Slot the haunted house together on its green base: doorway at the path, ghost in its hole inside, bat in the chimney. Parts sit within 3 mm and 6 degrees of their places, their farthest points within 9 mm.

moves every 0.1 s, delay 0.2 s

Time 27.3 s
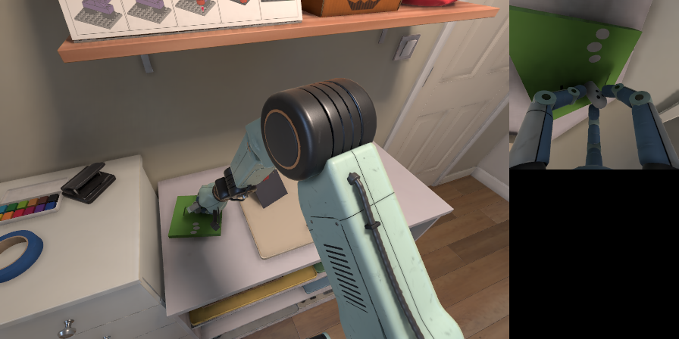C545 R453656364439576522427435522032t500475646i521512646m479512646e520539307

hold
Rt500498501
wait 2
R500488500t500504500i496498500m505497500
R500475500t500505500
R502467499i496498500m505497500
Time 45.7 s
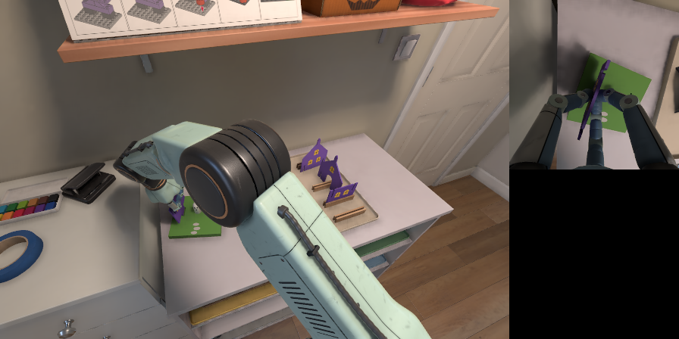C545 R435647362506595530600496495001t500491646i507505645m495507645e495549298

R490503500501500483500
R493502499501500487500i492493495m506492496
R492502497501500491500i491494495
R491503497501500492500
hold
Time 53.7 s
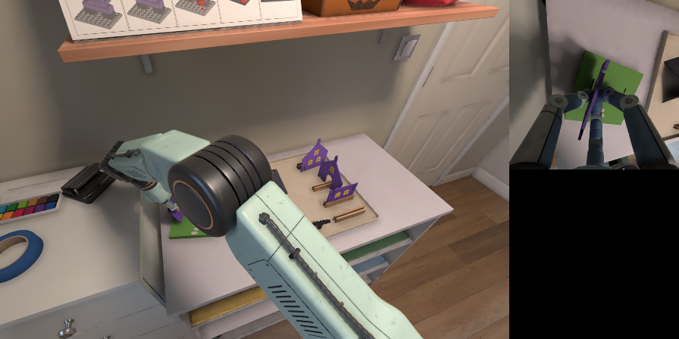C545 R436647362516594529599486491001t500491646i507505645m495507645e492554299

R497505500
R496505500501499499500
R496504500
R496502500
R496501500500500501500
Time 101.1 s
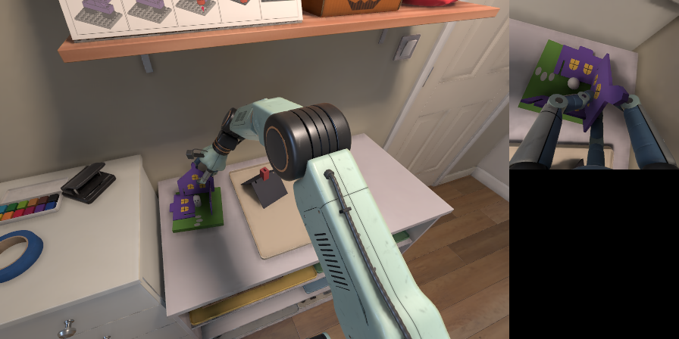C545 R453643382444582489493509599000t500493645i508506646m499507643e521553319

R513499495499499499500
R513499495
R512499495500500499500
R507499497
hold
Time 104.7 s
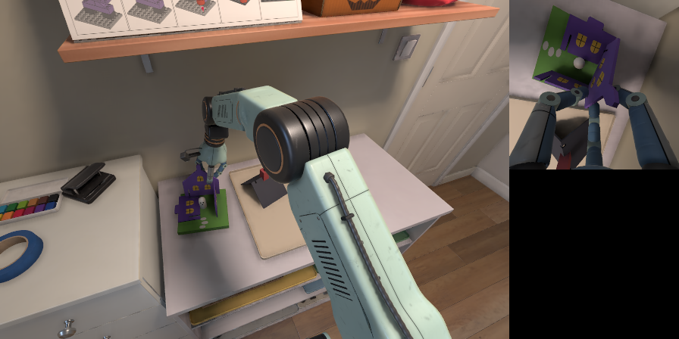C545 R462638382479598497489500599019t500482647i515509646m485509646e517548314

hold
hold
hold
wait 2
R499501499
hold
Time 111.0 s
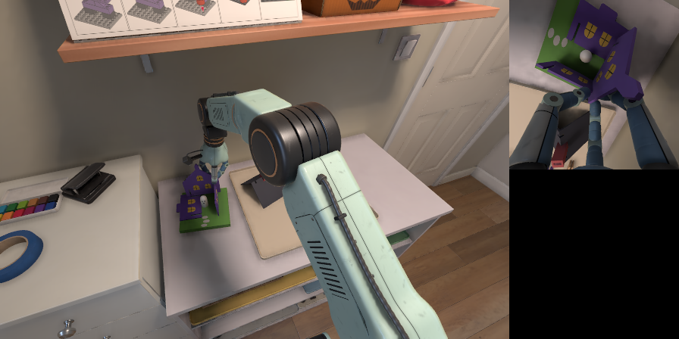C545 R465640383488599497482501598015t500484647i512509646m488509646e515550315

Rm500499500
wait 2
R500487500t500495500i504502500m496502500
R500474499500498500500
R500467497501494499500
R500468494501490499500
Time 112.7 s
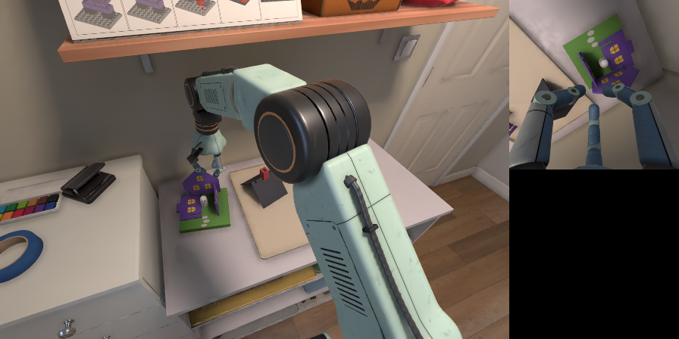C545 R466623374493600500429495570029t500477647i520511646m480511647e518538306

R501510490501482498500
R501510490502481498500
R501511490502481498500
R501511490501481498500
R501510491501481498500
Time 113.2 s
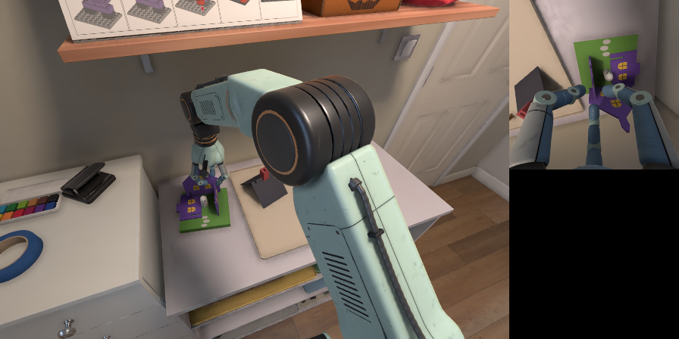C545 R467629369497600502409496540029t500477647i520511646m480511647e517536303

R501510491501481498500
R501510490501481498500
R501511490501481498500
R501511491501482498500
R500511492500483498500
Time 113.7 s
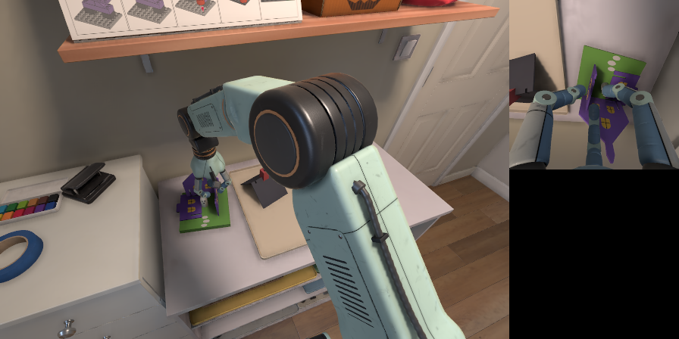C545 R467634364499600503400499505029t500477647i520511646m480511647e517535301

R500510493500487498500
R501507496500492499500
hold
R500501499500499500500
hold
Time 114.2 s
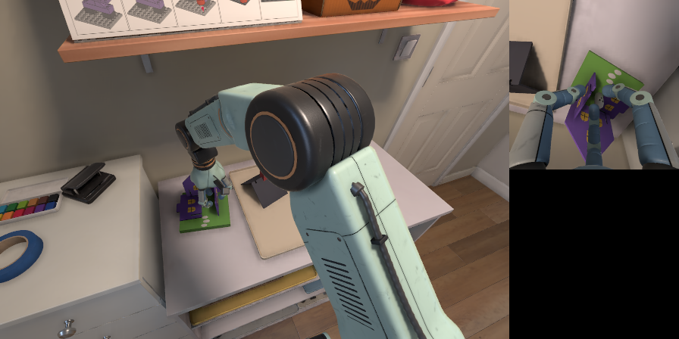C545 R468639361502600504402502482029t500477647i520511646m480511647e516535300

R500500500
hold
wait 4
R501507501t500505500i497498500m504498500
R500515501
R500518500i497498500m504498500
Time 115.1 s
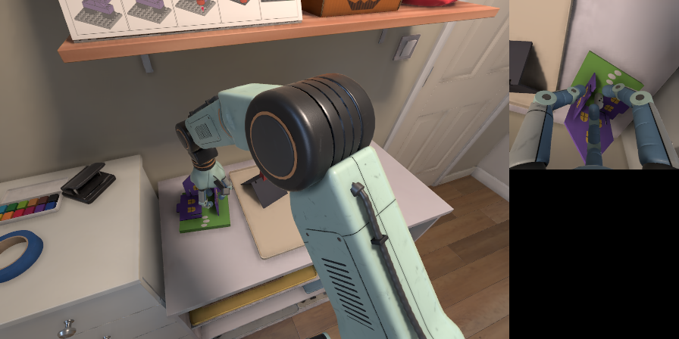C545 R468639360501600504402502481029t500477647i520511646m480511647e516535300

R500515500t500502499i498499499m503498499
R500509500t500506497i493496497m508495496
Rt500502499i499499499m502499499
Rt500504499i496498498m504497498
Rt500501502i500500502m500500502
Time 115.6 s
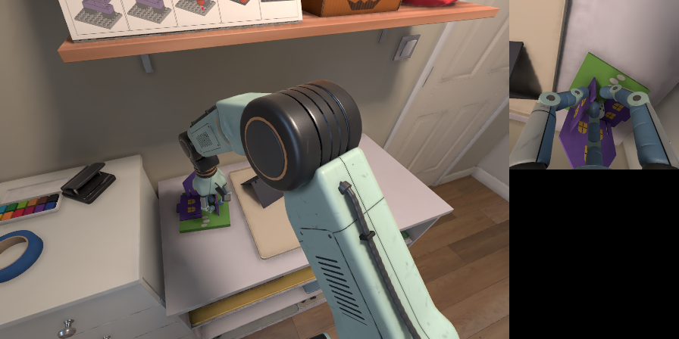C545 R468646361502600504402502481017t500484646i515509645m486508645e514538302

hold
Rt500502501i499500502m501500502
Rt500505500i497498501m503498501
Rt500505500i496498500m504498500
Rt500499500i495497500m501500500
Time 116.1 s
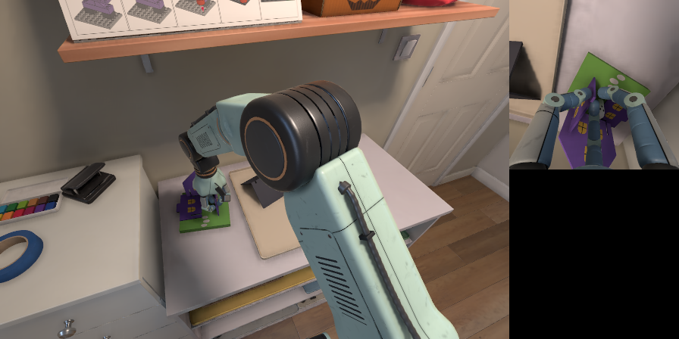C545 R468647361502600504402502481011t500487647i513507647m489507647e514538302

Rt500499500i495497500
Rt500507497i493496496m508494496
Rt500518491i481489486m521487486
Rt500525485i473484477m528483477
Rt500524484
Rt500521487i478485482m522485482
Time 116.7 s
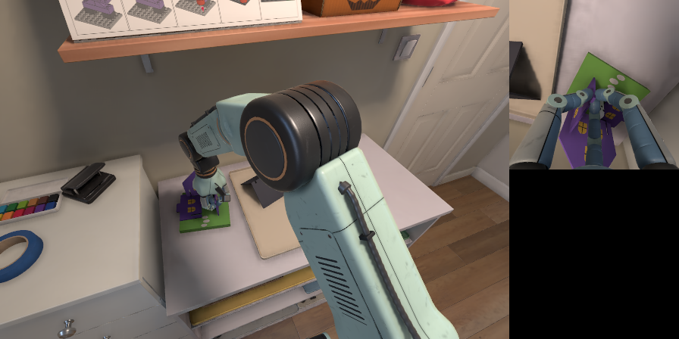C545 R468647361502600504402502481002t500490647i507505646m493505646e514538302

Rt500519489i481486484m519486485
hold
hold
R501501500500500501500
R502502500500501502500
R502504500
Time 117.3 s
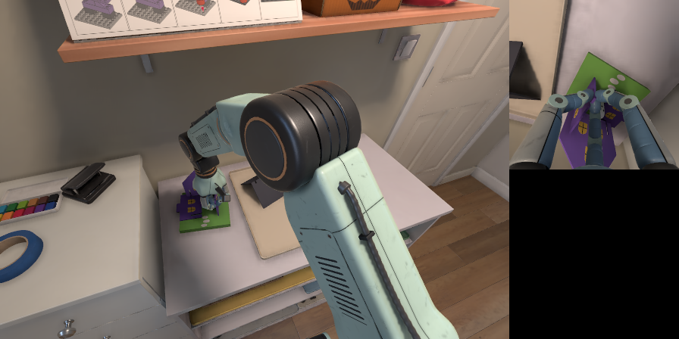C545 R468647361501600504402502481000t500491646i506505645m495505645e514538302

R501505500501500501500t500520488i482485485
R501505498502500501500t500522486i479483482m522484482
R501505496503500501500t500524484i476482478m524483478
R501505496504500501500t500527482i474481475m527481475
R501504495504500501500
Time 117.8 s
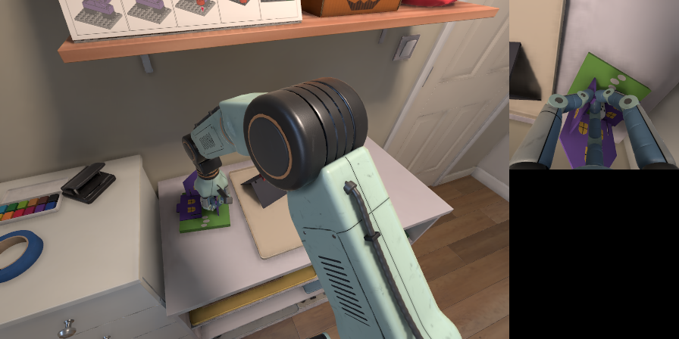C545 R468647361499600507402500482000t500491646i506505645m495505645e515536302

Ri475480476
R500504497
R500504498500500499500
hold
hold
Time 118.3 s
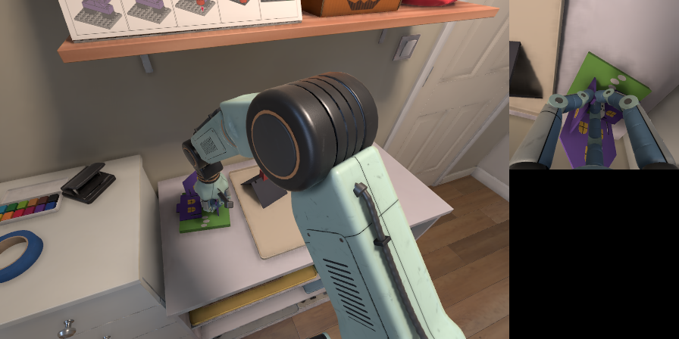C545 R468647360497599511402500482000t500492646i506505645m495505645e516534300

R501505497501500501500
R501505495503500502500
R501505494504500501500
R501505494505500500500t501527482i476479477
R501505495505500500500
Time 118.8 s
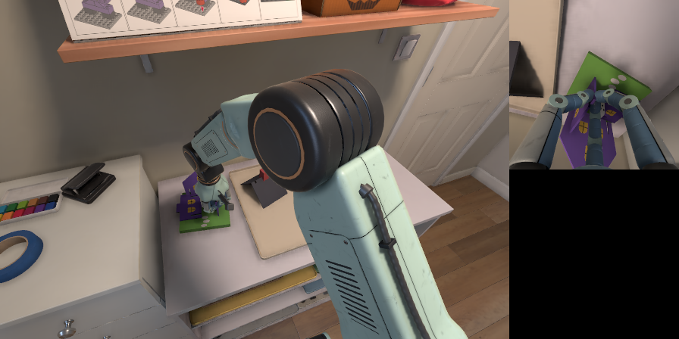C545 R469647359496599515402499482000t500492646i506505645m495505645e516533298

R501505495504500501500
hold
hold
hold
R501505497502500500500
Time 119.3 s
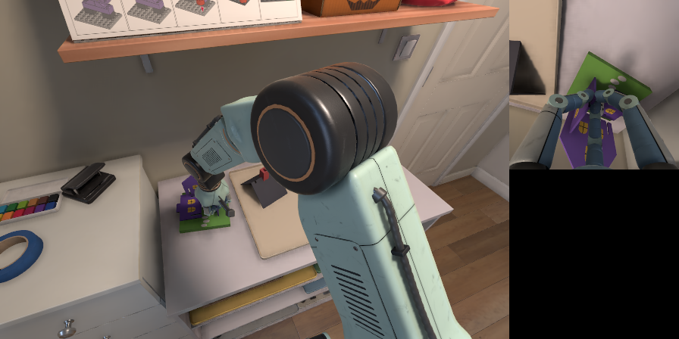C545 R469647358495597522402499482000t500492646i506505645m495505645e517531296

R501505496504500500500t501527481i477479477m526481476
R501504495504500500500
R500503496504500500500
R500502497503500501500
R500501497503500501500
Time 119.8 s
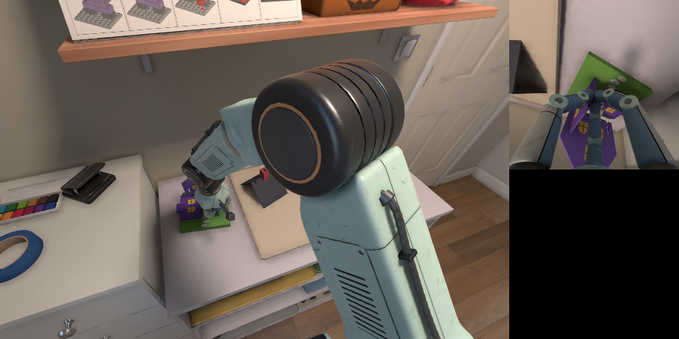C545 R469647357494596527402499482000t500492646i506505645m495505645e518529294

R501498498
R500496500499500500500
R500492503497500499500
R500489504495500499500t501528480i477479477m525481477
R499486506492500499500
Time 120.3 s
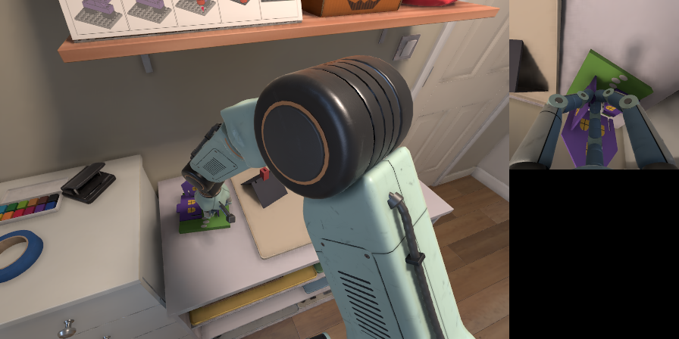C545 R469646356494596529402499482000t500491646i506505645m495505645e518528293

R498486506491500499500
R499491504494499499500
hold
R500500500
hold
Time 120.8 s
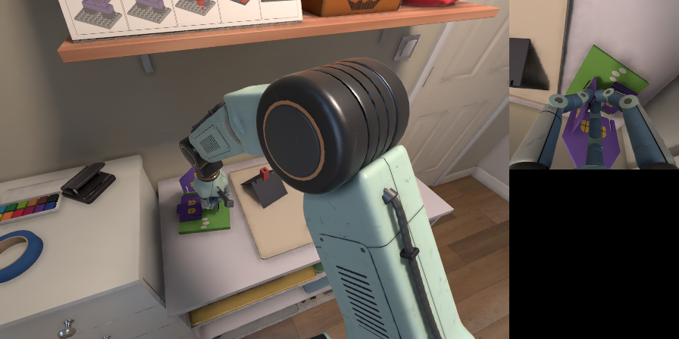C545 R469640358496598517402499482000t500492646i506504645m495505645e519529295

hold
hold
R501488500500501500500t501528480i478478478m524481478
R504476500500502500500
R513475499499505501500
R523481498499509501500t501526482i480480481m521482481
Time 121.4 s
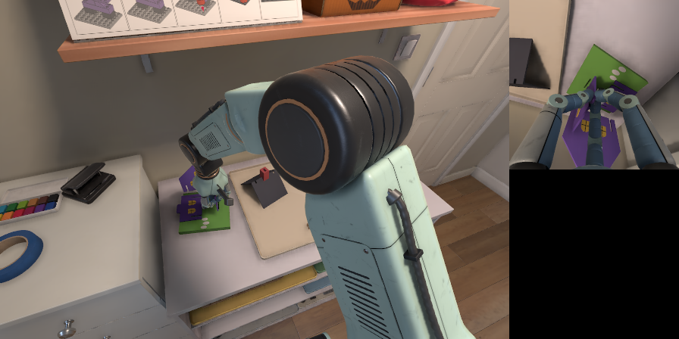C545 R469637359496598518402499482000t500492646i506504645m495505645e519529294

R535486498498514501500t501527481i479479480m522482480
R544489497498517501500t501526481i480480481m521482481
R548491497498519502500t501522486i486483488m514486488
R548491497497519502500t501524484i483481485m517484485
R549491497497519501500t501527481i480480481m520482482
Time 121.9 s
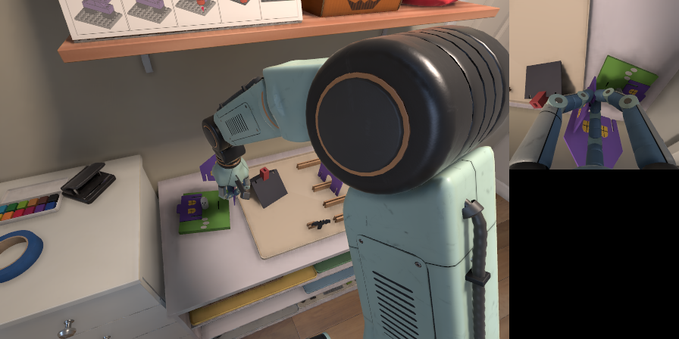C545 R486629358497599515400497505000t500491646i507504645m495505645e529522288

R549491497498519500500t501525483i483481484m517484485
R548491496498519500500t501526482i480480481m520482482
R548492496498520500500t501528479i477479477m523481478
R549495497498520500500t501529479
R548498497498519500500t501529479i477479478m522481479
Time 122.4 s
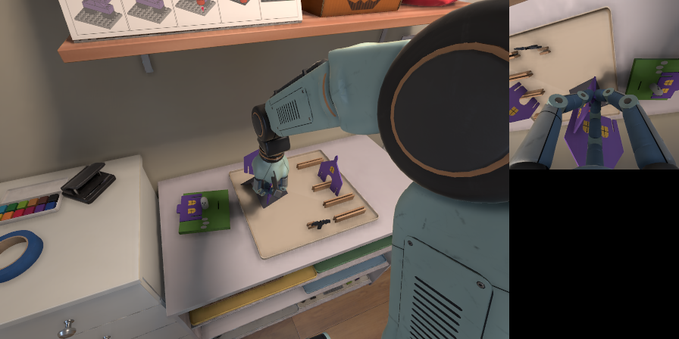C545 R513624356500599512409495541000t500491646i507504645m495505645e539516282

R548500497498519500500t501526481i480480481m519482482
R548502497498519500500t501528479i477479478m522480479
R547502497499519499500t501526481i480480481m519482482
R548502497499519499500t501529479i477479478m522480479
R548502497499519499500t501529479
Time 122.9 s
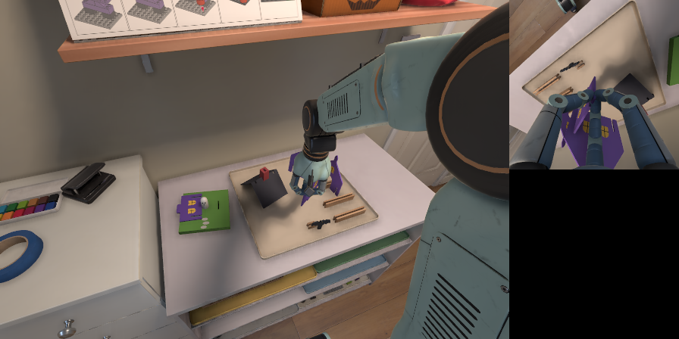C545 R539624355502600507429496571000t500492646i507504645m495505645e545514279

R549503497499519499500t502529479
R547507497499519499500t502529479
R544511497499518499500t502529479m521480480
R533516498499513499500t502529479
R521517498499508499500t502529479
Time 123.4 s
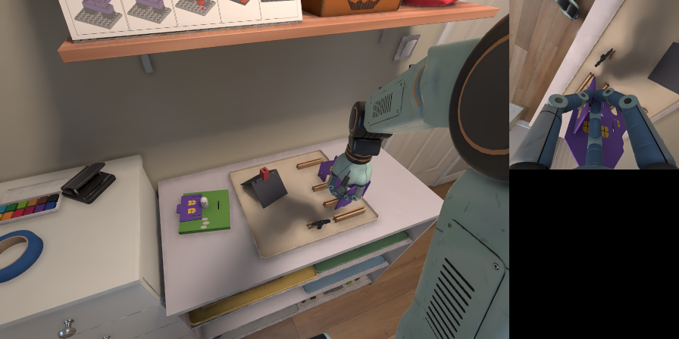C545 R565626354504600504458498591000t500492646i507504645m495505645e550514281

R509511499500504499500t502527481i480480481m518481483
Rt502525483i483481484m515483486
R500500500500500499500t502522485i486483487m512484489
Rt502522485
Rt502523485i486483488m512484489
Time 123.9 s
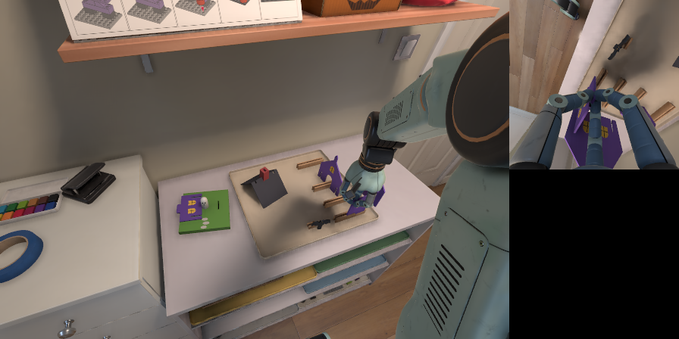C545 R573632354505600503469499595000t500491646i507504645m495505645e553516285

Rt502525483
R499501500t502525483
R500508500501502499500t502525483m512484489
R500517500502505499500t502525483
R500524500t502525483
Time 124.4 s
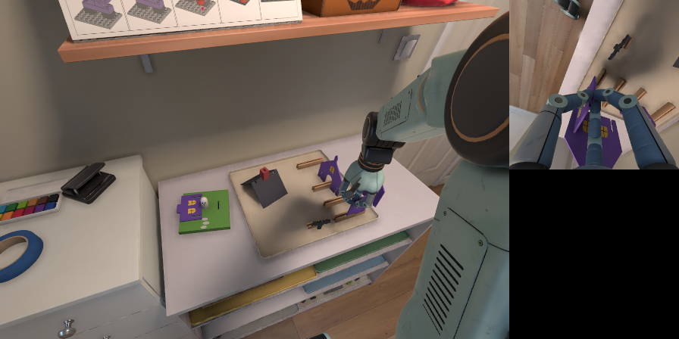C545 R573632354506600503469499595000t500491646i507504646m495505645e553516286

R500527500t502525483
R500523499t502525483
R500516500t502526482i484483486m513483487
R500511500t502525483i486484487m512484489
R500509500t502524484
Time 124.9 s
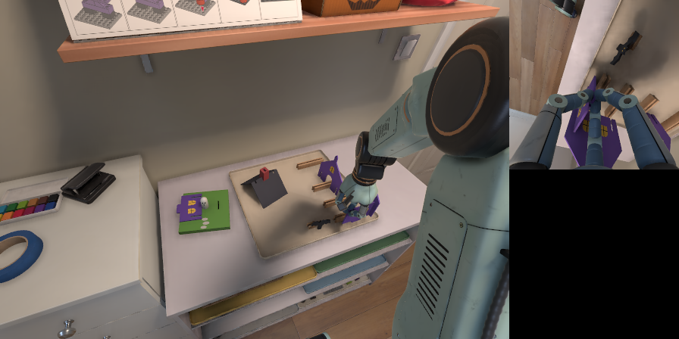C545 R573644354507600504473498596000t500491646i507504646m495505645e554520292

R500505500t502524484
Rt502525483
Rt502526482i484483486m513483487
Rt502525483i486484487m511483488
Rt502519488i488490491m510490492
Rt501507497i496496498m503496498
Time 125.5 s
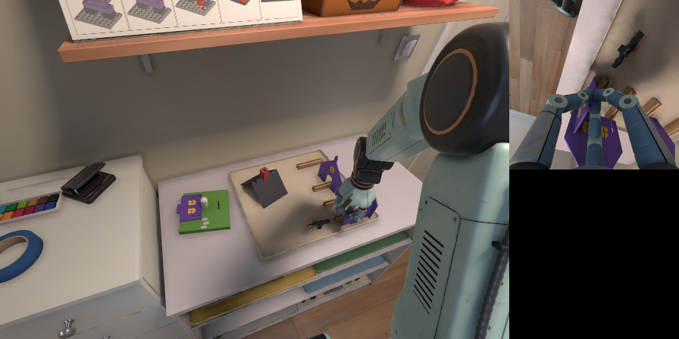C545 R573647354507600504473498596000t500491646i507504646m495505645e554521294

Rt500499500i501500500m499500500
Rt500497500i503501500m497501500
R500501500t500495500i504502500m496502500
Rt500491499i509504500m490504500
Rt500492500m489504501
Rt500496500i505502500m493502501
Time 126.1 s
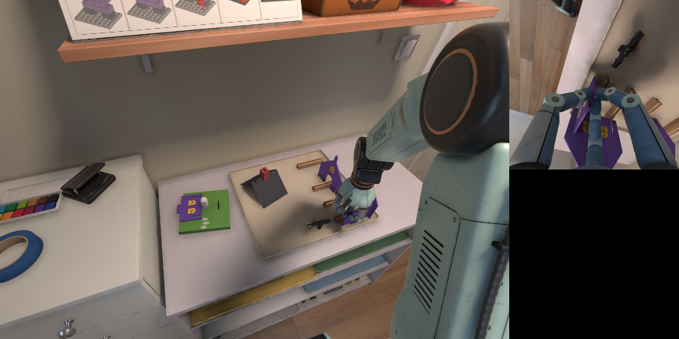C545 R573647354507600504473498596008t500486646i510506646m492507645e554521294

Ri502501501
hold
hold
R499488500t500488500i511507500m489506500
R497478500500501500500t500476500i521513500m479512500
R488479501500504501500t500468501i530517500m470517500
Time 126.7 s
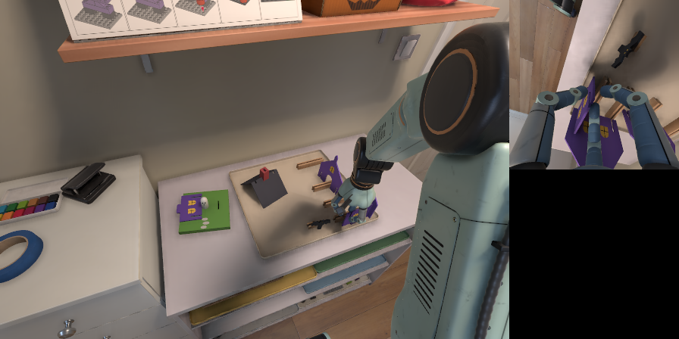C545 R573647354507600504473498596024t500480646i517510647m483510646e554521294

R478487503499508503500t500464500i533519500m467519500
R465495505499513504500t500468500i531518499m469518500
R454500506500516505500t500480499
R448503506499518506500t500488499
R448504506499518506500t500494499
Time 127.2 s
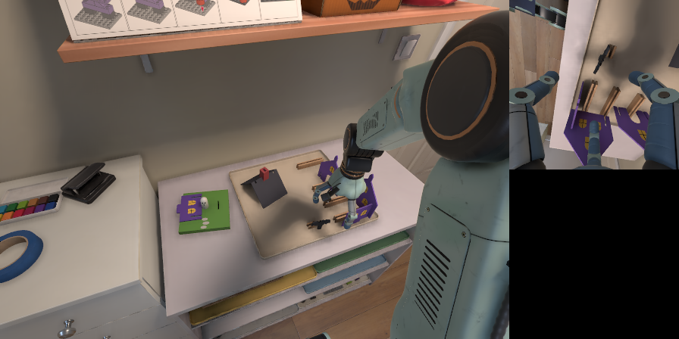C545 R561639355503600503488497599123t500430647i560535648m440535648e551518290

R447504507499518506500
R447504507498519507500t500499500
R448504506497519507500t500501500
R447504507497518506500
R448503507498518506500
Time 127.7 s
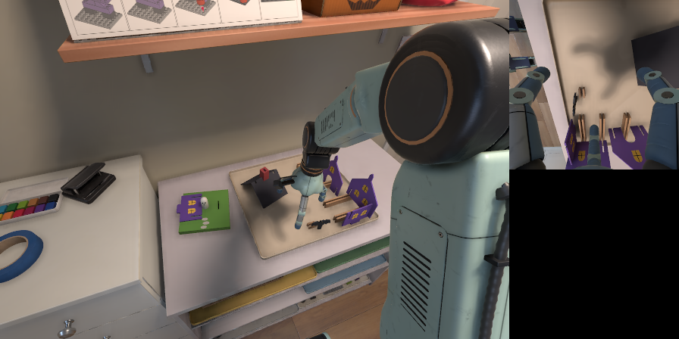C545 R532641358493600501522501598137t500422646i566538646m434538647e544521293

R448503506497518506500
R447504506496519506500
R447504507496518506500
R447504507496518506500
R447504507496518506500
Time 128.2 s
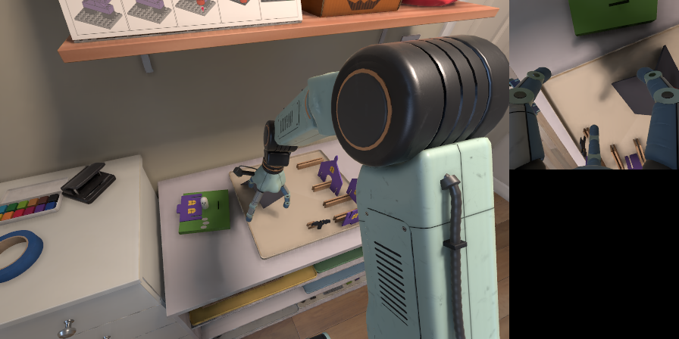C545 R503643360483599498553511584136t500424646i566538646m434538647e536525298

R448504507495518506500
R448504507495518506500
R447504507494518506500
R448504507494518505500
R448504507494518505500
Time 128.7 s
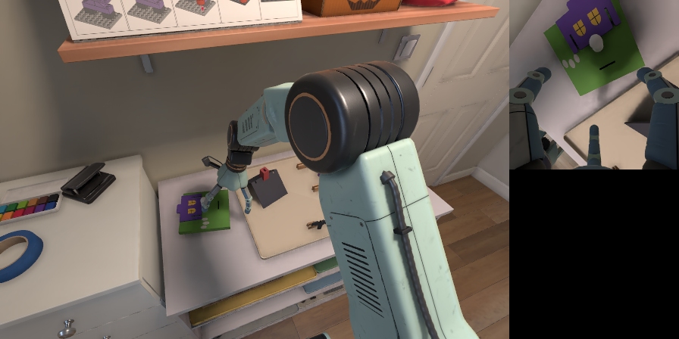C545 R474645363473596496576524560136t500424646i566538646m434538647e526533304

R448503506494517505500
R449504506493517505500
R452504507493516505500
R461503506495513504500
R473502504497509503500
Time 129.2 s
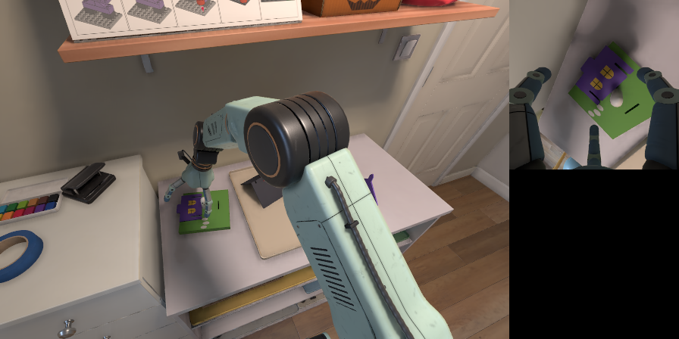C545 R446646365464593493589536529136t500424646i566538646m434538647e514544309

R487501502
R496500500499501501500
hold
hold
R501508501
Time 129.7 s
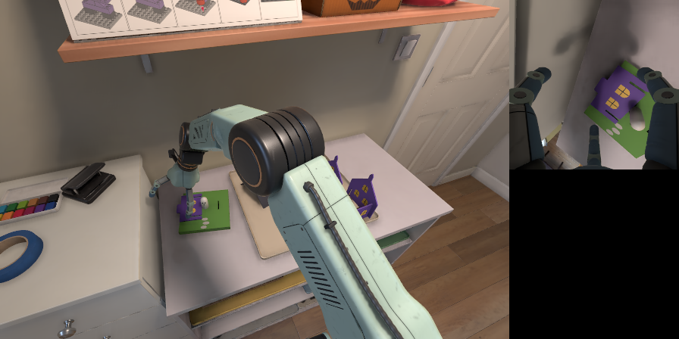C545 R436647366460591493590540517136t500424646i566538646m434538647e509550311

R501515501
R500517500
R500515500
R500513500
R500511500t500506500i495497500m504497499
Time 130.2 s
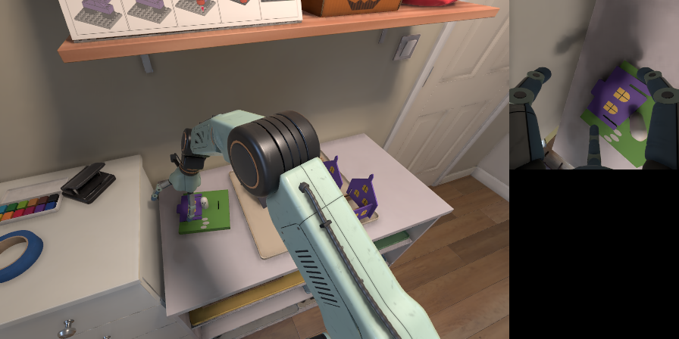C545 R436653366460591493590541517136t500424646i566538646m434538647e508552312

R500508500t500512500i489494500m509494499
R500504500t500511500i490494500m509494500
R500503499500500501500t500501501i498499501m502499501
Rt500501501i494497502m507497502
R500502500t500505501i488494502m512494502
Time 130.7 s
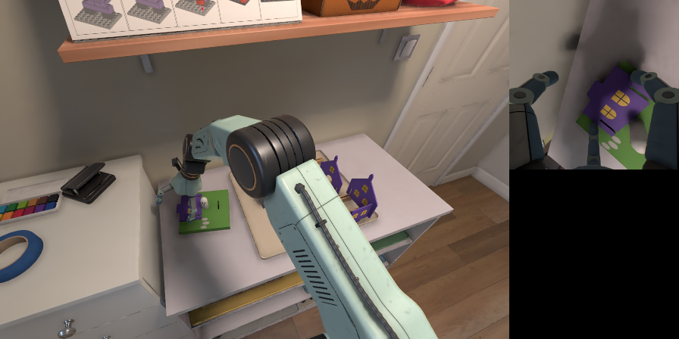C545 R436657367460591493590541517117t500435647i558533646m441533646e507555313

Rt500508500i487493501m513494501
Rt500507500i487494500m513495500
Rt500505500i489496500m512496500
hold
hold
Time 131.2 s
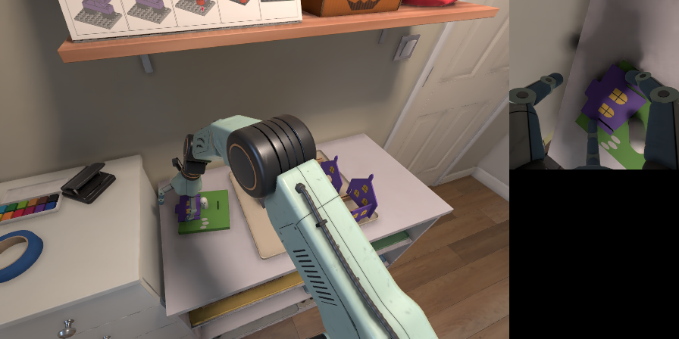C545 R436657367459591493590541517105t500441648i555527647m445528647e507555313

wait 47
R500497500
R500493500
R500489500i488498500
R500486499
R500482500
